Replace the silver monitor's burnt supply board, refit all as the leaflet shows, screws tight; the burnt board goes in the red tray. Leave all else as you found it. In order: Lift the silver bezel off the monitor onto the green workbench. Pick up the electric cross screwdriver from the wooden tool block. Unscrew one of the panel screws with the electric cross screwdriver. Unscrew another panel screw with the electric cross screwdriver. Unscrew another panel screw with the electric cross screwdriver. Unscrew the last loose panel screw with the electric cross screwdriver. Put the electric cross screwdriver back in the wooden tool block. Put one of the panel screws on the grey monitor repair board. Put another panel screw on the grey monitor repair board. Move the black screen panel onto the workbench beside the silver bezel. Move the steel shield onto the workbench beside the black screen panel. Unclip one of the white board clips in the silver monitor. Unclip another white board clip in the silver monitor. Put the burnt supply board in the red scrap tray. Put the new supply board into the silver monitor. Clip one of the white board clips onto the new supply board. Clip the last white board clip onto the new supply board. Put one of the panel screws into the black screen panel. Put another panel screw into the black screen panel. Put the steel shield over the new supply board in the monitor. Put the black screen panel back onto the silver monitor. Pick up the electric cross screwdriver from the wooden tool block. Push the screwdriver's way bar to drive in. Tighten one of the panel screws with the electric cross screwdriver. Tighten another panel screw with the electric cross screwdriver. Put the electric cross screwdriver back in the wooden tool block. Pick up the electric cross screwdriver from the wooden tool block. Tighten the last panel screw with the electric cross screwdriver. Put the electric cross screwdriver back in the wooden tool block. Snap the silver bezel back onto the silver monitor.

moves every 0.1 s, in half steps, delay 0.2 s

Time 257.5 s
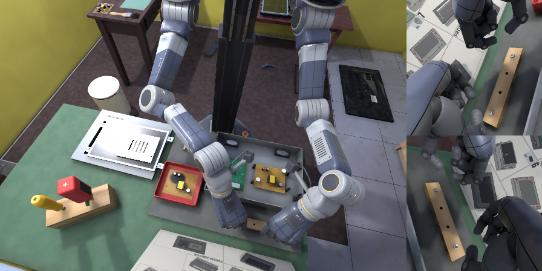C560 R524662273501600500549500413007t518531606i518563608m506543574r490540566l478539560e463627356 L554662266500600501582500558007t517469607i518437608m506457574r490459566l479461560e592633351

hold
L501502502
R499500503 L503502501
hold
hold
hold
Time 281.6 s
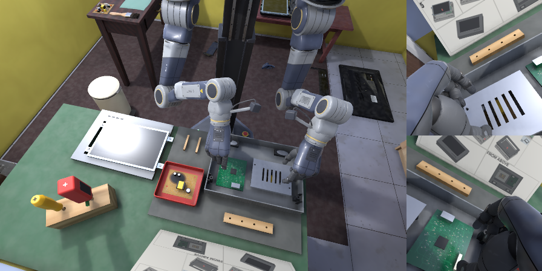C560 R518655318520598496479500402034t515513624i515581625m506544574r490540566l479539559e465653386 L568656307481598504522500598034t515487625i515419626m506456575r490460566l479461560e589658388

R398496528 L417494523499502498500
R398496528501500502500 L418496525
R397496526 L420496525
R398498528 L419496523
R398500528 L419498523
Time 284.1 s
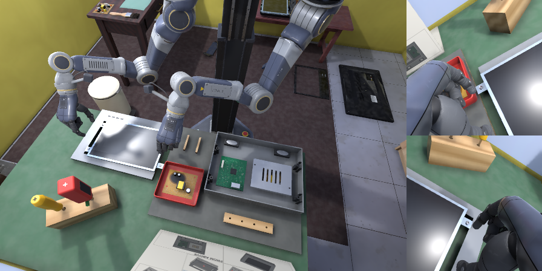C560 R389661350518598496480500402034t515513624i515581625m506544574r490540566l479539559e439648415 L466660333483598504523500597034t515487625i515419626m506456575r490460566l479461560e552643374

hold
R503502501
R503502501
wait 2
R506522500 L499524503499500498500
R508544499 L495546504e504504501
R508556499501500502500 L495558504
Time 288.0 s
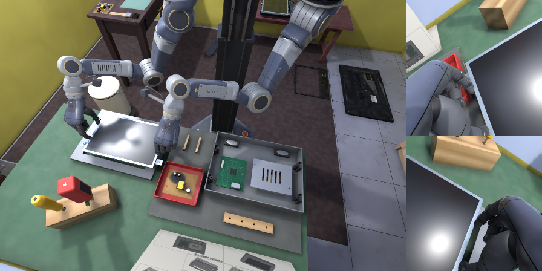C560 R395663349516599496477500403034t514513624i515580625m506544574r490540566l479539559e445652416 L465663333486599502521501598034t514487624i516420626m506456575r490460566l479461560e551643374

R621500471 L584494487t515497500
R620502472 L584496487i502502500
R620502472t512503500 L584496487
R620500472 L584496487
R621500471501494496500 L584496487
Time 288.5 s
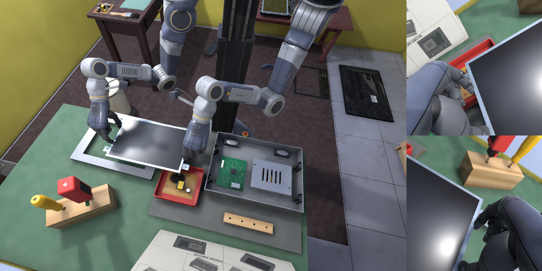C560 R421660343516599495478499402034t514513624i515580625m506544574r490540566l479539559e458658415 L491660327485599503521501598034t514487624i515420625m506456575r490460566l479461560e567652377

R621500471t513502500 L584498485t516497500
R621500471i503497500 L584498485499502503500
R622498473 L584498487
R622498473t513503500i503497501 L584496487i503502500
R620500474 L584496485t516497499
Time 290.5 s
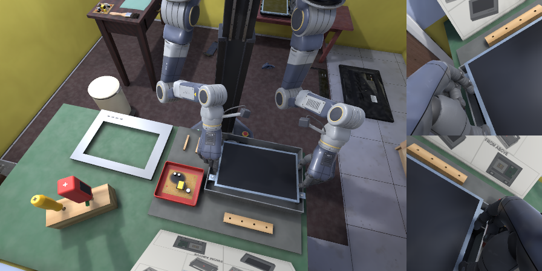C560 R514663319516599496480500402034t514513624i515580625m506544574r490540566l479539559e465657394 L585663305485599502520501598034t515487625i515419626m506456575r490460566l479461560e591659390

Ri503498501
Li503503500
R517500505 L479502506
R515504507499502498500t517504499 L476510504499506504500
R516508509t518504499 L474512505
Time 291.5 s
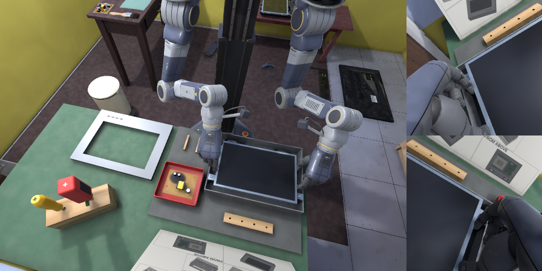C560 R514664320516599496479500402034t514513624i515580626m506544574r490540566l479539559e466657396 L584665305485599502522501598034t515487624i515420625m506456575r490460566l479461560e591659391

L477500508
Lt515497500i503503501
R517502505 L477504508
R517506505499500498500 L477508508501504504500
R516508503t518504499 L477510508
R518508502499498496500i503496500 L477508508t515496499
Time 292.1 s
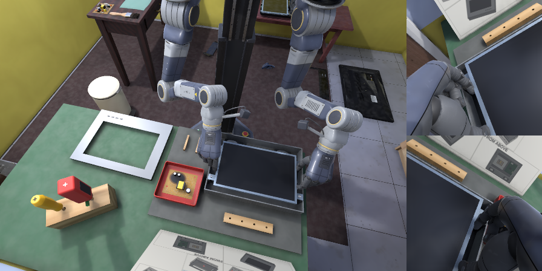C560 R514665320516599496479500402034t514513625i515581625m506544574r490540566l479539559e466657396 L584666305484599503522501598034t515487624i515420625m506456575r490460566l479461560e591659391

hold
Ri503497500 L477502508
Lt514496500
Li503502500
R510500505 L485500505
R500500506 L495500504
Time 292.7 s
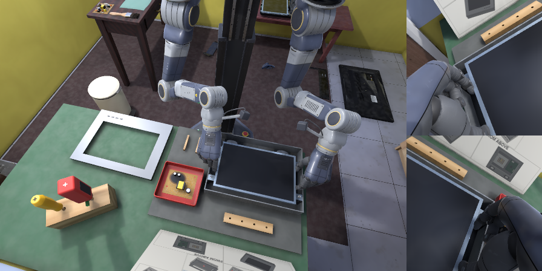C560 R514666320515599496478500402034t514513625i515580625m506544574r490540566l479539559e466658397 L584667305484599503522501598034t515487624i515420626m506456575r490460566l479461560e590660392

R494500508 L503500503i503503500
R494498506t513504499 L503500503t512497499
R497496503i499501500 L501498502t509498499
R499494503t507502499i497502500 L498496501t506499499i498499500
R501480502t505501499i497502500 L496480501i497498500
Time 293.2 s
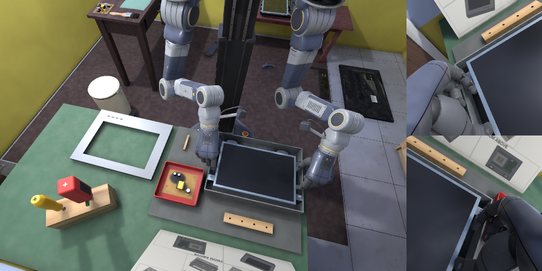C560 R512666321516599496480500402030t522515624i518577625m506544574r490540566l479539559e467659400 L585667305483599503523501597031t520485625i518422625m506456575r490460566l479461560e591659391

R503456501t504500499 L497456503t503499500e516490473
R503442501t503499500i500501500 L497440503t502500500
R499444503t493498501i500501500 L499442504t495501501
R499460503t489497501 L499460503t492502500
R499482503 L501482502t493501500
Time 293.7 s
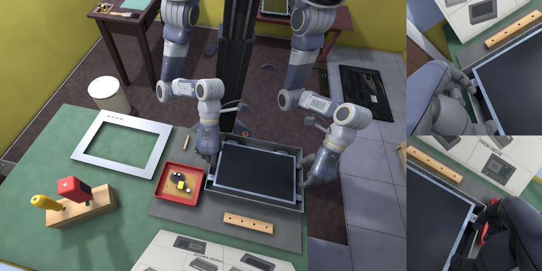C560 R512658321517599496479499402031t527516624i515580625m506544574r490540566l479539559e464656393 L585659304483598503523501597031t524485624i515420625m506456575r490460566l479461560e593658386

Rt495499500 Lt496501500
hold
hold
hold
L498502501
R498502501 L496502501
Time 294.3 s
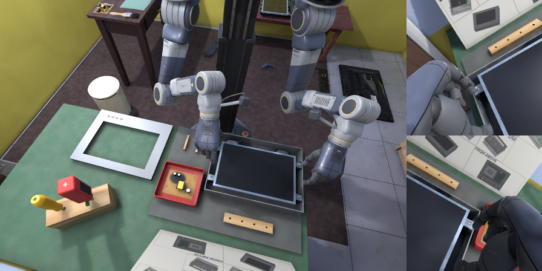C560 R512652321517598496479500402034t515513625i515580625m506544574r490540566l479539559e464654388 L585653305483598503523501597033t516487625i515420625m506456575r490460566l479461560e594656383

R496502501
hold
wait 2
Rt500499500i500501500m500500501
Rt500494501i502508501m499501511
Rt500485500i505513501m499509531
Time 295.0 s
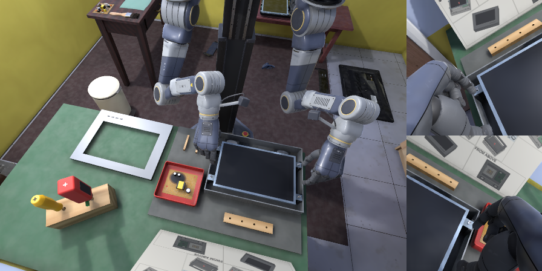C560 R512652321517598496479500402034t515513625i515580625m506544574r490540566l479539559e464654388 L585653305483598503523501597033t516487625i515420625m506456575r490460566l479461560e594656383

Rt500479499i506520499m499537546
Rt500481498i506514499m501559536
Ri504510498m501544517
Ri502505499m501526501
Rm500510499
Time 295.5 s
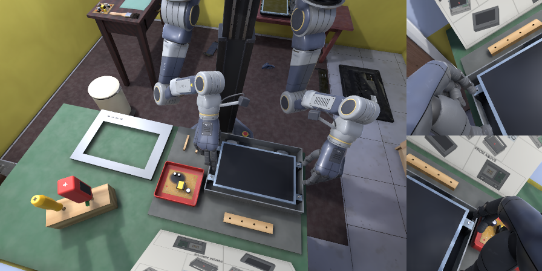C560 R512652321517598496479500402092t515490624i522603625m506590626r490540566l479539559e464654388 L585653305483598503523501597033t516487625i515420625m506456575r490460566l479461560e594656383

hold
hold
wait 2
R471490491501494502500t500508501i500494501m500497500e480490490 L519498512499506498500t500503500i500496500
R441476479499488504500t500516501i500485501m500488500 L540496522498512494500t500511500i500488500
R420468471499484504500t500515501i500486501m500488500 L556494531497516492500t500519500i500481500
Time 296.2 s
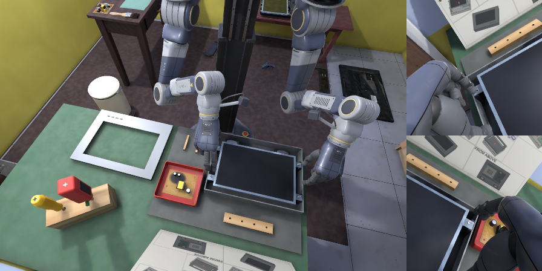C560 R512652321517598496479500402096t515488623i523606624m506606625r490540566l479539559e464654388 L585653305483598503523501597033t516487625i515420625m506456575r490460566l479461560e594656383

R410464469499482504500t500513500i500488500m500488500 L565492538497520492500t500522498i500482499
R405460466499482504500t500507500i500495500m500489500 L572490540495522493500i500487498
R405458466500480506500i500496500m500495500 L574490539497522492500
R406460468498480507500i500497500m500495500e444460480 L574492539497522492500
R406460468498482505500t500506500m500499500 L572492540497522491500
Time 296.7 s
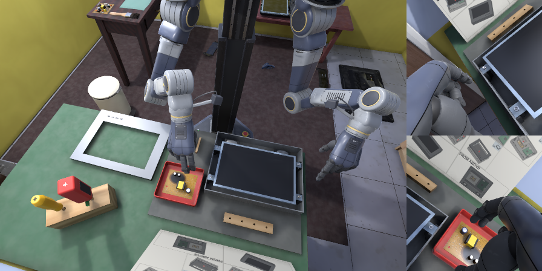C560 R490643313513599498494499400066t515508624i523587625m506589625r490540566l479539559e453649385 L601651313489599503539502592069t515510623i515397625m506456575r490460566l479461560e599656384

R405460466499482504500t500501500m500498500 L571490538497520491500e547488502
R405460466500480506500t500499500 L568490535497520492500e569484520
R405462466498480507500 L556496531498516494500e567484527
R406462468498482505500 L539498524499510496500e549488523
R405464466499484504500 L519500512499506498500e527492510
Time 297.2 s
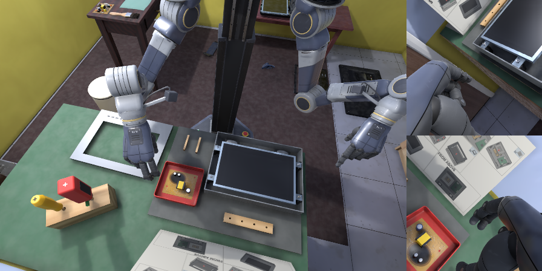C560 R464632303507600500513499401059t515510624i523585625m506585625r490540566l479539559e439637380 L621648323498600500557501582072t515513623i515395624m506456575r490460566l479461560e611653385

R402468465499484504500 L506500504
R401476466498486505500
R401480466498488505500
R401484466499490504500
R403486467499492503500
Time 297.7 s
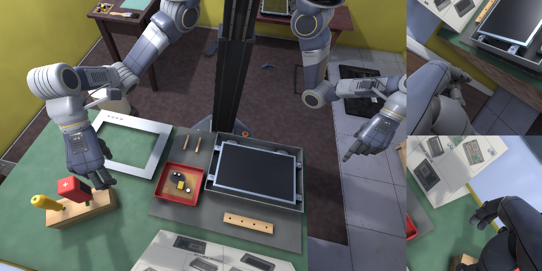C560 R437622292503600501529500404060t515509624i523585625m506585625r490540566l479539559e430622374 L626648326500600500561500579072t515513623i515395624m506456575r490460566l479461560e617652389

R418490472499492503500
R439494479499494503500
R469498490499498503500
R491500499
hold
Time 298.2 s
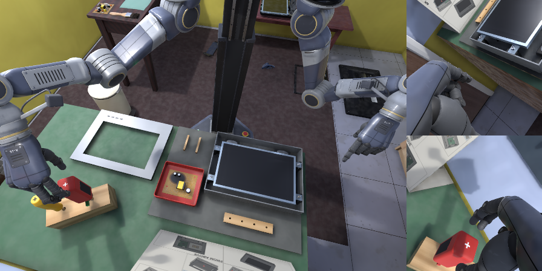C560 R413619283501600501537500407060t515509624i523585625m506585625r490540566l479539559e426605368 L626648326500600500561500579072t515513623i515395624m506456575r490460566l479461560e617652389

hold
hold
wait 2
R503500503
hold
hold
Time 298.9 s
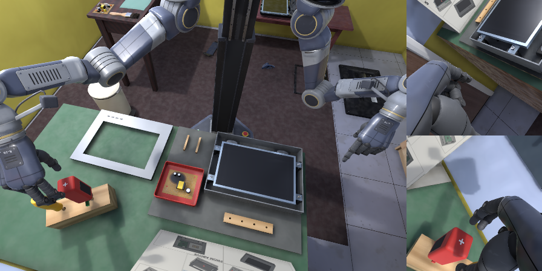C560 R412619283500600500537500407060t515509624i523585625m506585625r490540566l479539559e426604368 L626648326500600500561500579072t515513623i515395624m506456575r490460566l479461560e617652389

hold
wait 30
R503520501
R503540501
R503554503500502500500
R503556503
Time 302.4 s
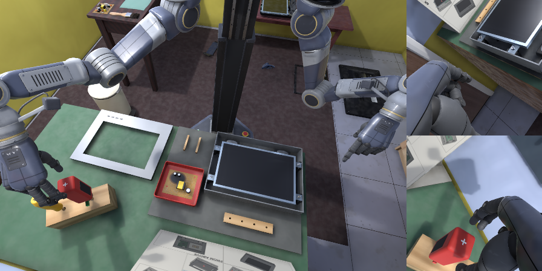C560 R412621283500600500537500407060t515509624i523585625m506585625r490540566l479539559e426605368 L626648326500600500561500579072t515513623i515395624m506456575r490460566l479461560e617652389

R503550501498502501500e502526512
R503536501
R503520503
hold
hold
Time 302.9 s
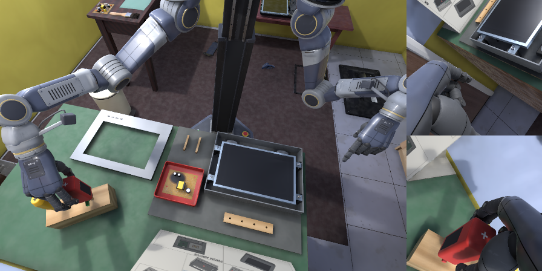C560 R413634283500600500536500407060t515509624i523585625m506585625r490540566l479539559e427613371 L626648326500600500561500579072t515513623i515395624m506456575r490460566l479461560e617652389

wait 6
Rt500503500i500498500m500497500
Rt500505500i500495500m500495500
Rt500505500m500495500
Rt500505500i500495500m500495500
Rt500504500i500495500m500495500
Rt500504500i500495500m500495500
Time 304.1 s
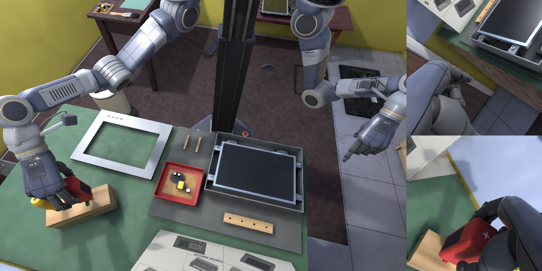C560 R413634283500600500536500407052t515513624i523580625m506580625r490540566l479539559e427614371 L626648326500600500561500579072t515513623i515395624m506456575r490460566l479461560e617652389

Rt500504500i500495500m501495500
Rt500504500i500495500m501495500
Rt500504500i500495500m500495500
Rt500503500i500498500m500498500
Rt501519496i499492498m499492497r500500498l500500499
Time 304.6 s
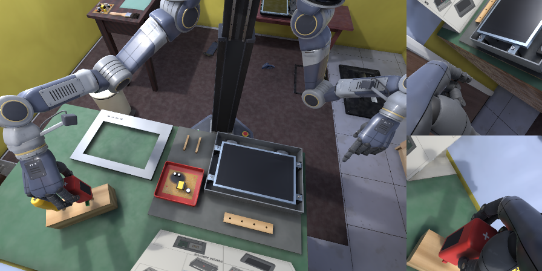C560 R413634283500600500536500407040t515518624i523573626m507573626r490540566l479539559e427614371 L626648326500600500561500579072t515513623i515395624m506456575r490460566l479461560e617652389

Rt503534490i499485496m499485494r500500497l500500497
Rt504541485i498481494m499481492
Ri498481494r500500497l501500497
Rt504541485i498479494m500479492r500500497
Rr500500497l500501498
Rt504540484r500500497l500500498
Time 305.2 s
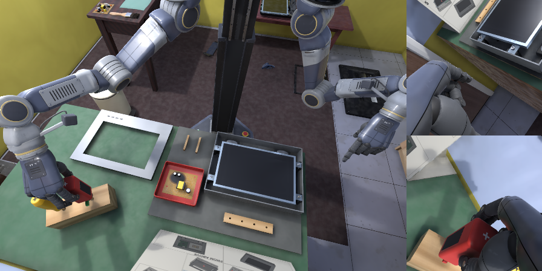C560 R413634283500600500536500407036t515521624i523571625m506571625r490540562l479540556e427614371 L626648326500600500561500579072t515513623i515395624m506456575r490460566l479461560e617652389

hold
Rt504541484r500501498l500501498
hold
hold
Rm498479492r499501499l500501499
hold
hold
Rr500501499l500500499
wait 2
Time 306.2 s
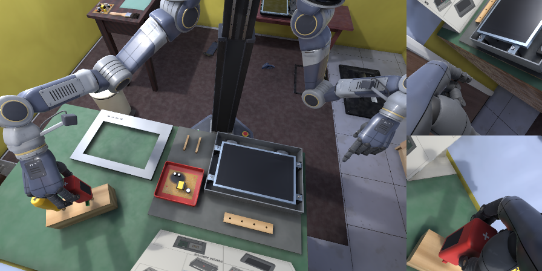C560 R413634283500600500536500407035t515521624i524571625m507571625r490542556l478542551e427614371 L626648326500600500561500579072t515513623i515395624m506456575r490460566l479461560e617652389

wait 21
R501470502 L480500503503500503500e504498501
R501438502 L456496503507502508500e507498502
R501414502t505541484r500501499 L440492505508502512500e506498500
R507412508500502500500 L432492505511502513500e503498497
R535430521 L425492506512502515500e500498494
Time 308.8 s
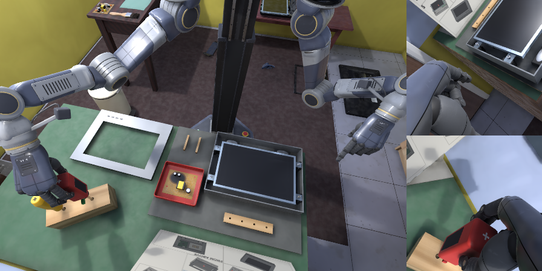C560 R413626283500600500536500407036t515521624i524571625m507571625r490542556l478542551e427610370 L619647326496600504562500579072t515513623i515395624m506456575r490460566l479461560e617652389

R565458534500504500500 L423492504512502515500e502496493
R586484544502506499500 L421492505512502515500e509494497
R598496548502506499500 L424490506512502515500e516490496
R601502551499506498500 L424492506512502515500e518490496
R602504553499506498500 L423492504512504515500e519488493
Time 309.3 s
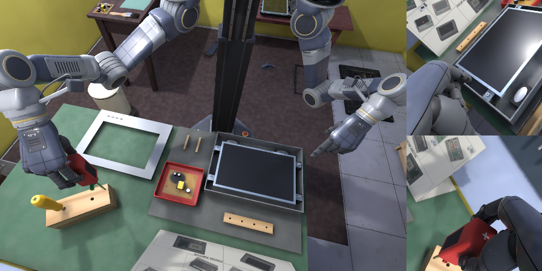C560 R428613290500600500532500405035t516521624i524571625m507571625r490543555l478542551e426610371 L597644327483597515563499578072t515513623i515395624m506456575r490460566l479461560e618651389

R602504553501506497500 L423492504512504515500e519486489
R601504551501506497500 L424492506512502515500e517486488
R600502549501506497500e511516500 L424492506512502515500e504492482
R600502549501506497500e491494505 L423492504512502515500e489496476
R599502551502506499500e477476508 L421492505512502515500e482500474
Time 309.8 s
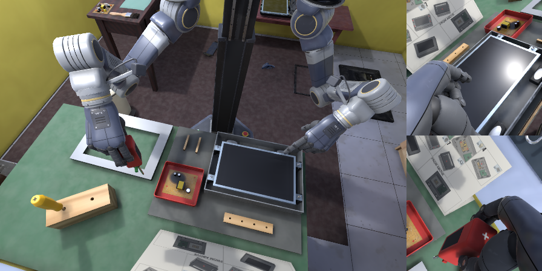C560 R455614304501600499526499404035t516521624i524571625m507571625r490543555l478542551e430623374 L575641328471592527565498576072t515513623i515395624m506456575r490460566l479461560e623648387

R599502551502506499500e475462501 L421492505512502515500e480500475
R599504551501506497500e476450492 L421492505510502516500e479500476
R600502549501506497500e477436483 L423492504512502515500
R600502549501506497500e494432466 L424492506512502515500
R601502551499506498500e512430451 L424492506512502515500
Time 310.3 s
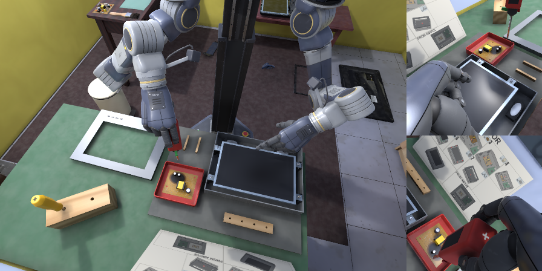C560 R482614318502600500520499402035t516521624i524571625m507571625r490543555l478542551e426616375 L553638329460583538568499574072t515513623i515395624m506456575r490460566l479461560e618648381

R601502551499508498500e522422443 L425494506512502515500
R596502548e532410442 L429494504509500514500
R581502541501506497500e537422449 L442496504508500512500
R560502532e538452459 L459498504505500509500
R532500518e526476478 L480498503
